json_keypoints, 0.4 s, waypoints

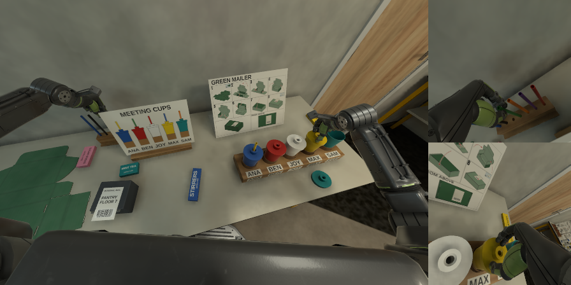R 514 -428 146, -3 -11 -99, 96 -30 0, 42, tips 15 18 124, 24 75 125, 7 74 126, -10 40 63, -22 40 55. L 551 530 179, 1 0 -100, -95 -31 -1, 2, tips 15 -37 125, 25 -52 126, 7 -54 126, -10 -40 66, -21 -39 59. Base. Head 3 54. Camera 95 5 632, 59 3 -81, 5 -100 0
{"right": {"points": [518.4, -414.6, 265.0, 484.8, -418.8, 145.8, 543.7, -437.1, 145.8], "thumb": [14.6, 17.8, 124.2], "index": [23.5, 75.0, 125.2], "middle": [6.6, 74.0, 125.8], "ring": [-10.1, 40.5, 62.5], "little": [-21.6, 40.3, 55.4]}, "left": {"points": [550.3, 529.2, 299.3, 540.8, 526.4, 179.2, 561.3, 533.0, 179.4], "thumb": [15.2, -36.6, 124.9], "index": [24.6, -52.2, 126.2], "middle": [6.7, -54.1, 126.0], "ring": [-10.2, -40.2, 66.1], "little": [-21.5, -38.8, 59.3]}, "base": [0.0, 0.0, 0.000], "head": [0.051, 0.941]}

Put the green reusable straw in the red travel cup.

{"right": {"points": [518.8, -414.7, 263.6, 485.9, -419.2, 144.5, 542.8, -436.9, 144.4], "thumb": [15.4, 22.4, 124.1], "index": [23.4, 77.1, 125.0], "middle": [5.8, 71.0, 124.8], "ring": [-10.1, 40.4, 65.2], "little": [-20.9, 38.8, 58.5]}, "left": {"points": [550.6, 529.1, 299.0, 541.8, 526.6, 178.9, 560.8, 532.7, 179.0], "thumb": [15.6, -43.8, 122.8], "index": [23.1, -49.5, 124.5], "middle": [6.2, -49.9, 124.3], "ring": [-10.2, -40.2, 63.1], "little": [-20.5, -38.8, 57.3]}}
